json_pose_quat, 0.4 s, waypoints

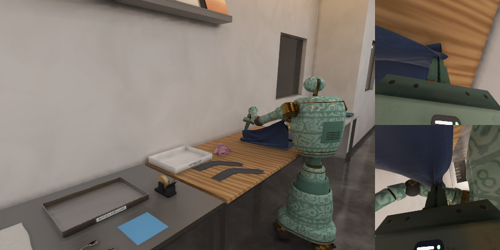R 299 109 263, -51 79 -34, -84 -54 0, 4. L 585 341 122, -8 38 -92, 81 56 16, 3. Base. Camera -1582 1438 706, 95 -21 -22, -22 -98 -1
{"right": {"position": [0.299, 0.109, 0.263], "rotation": [0.275, -0.717, 0.394, 0.504], "gripper": 0.004}, "left": {"position": [0.585, 0.341, 0.122], "rotation": [0.127, -0.443, -0.874, -0.155], "gripper": 0.003}, "base": [0.000, 0.000, 0.000]}

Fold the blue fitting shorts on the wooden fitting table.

{"right": {"position": [0.276, 0.146, 0.277], "rotation": [0.280, -0.711, 0.391, 0.514], "gripper": 0.002}, "left": {"position": [0.571, 0.362, 0.129], "rotation": [0.149, -0.440, -0.871, -0.159]}}
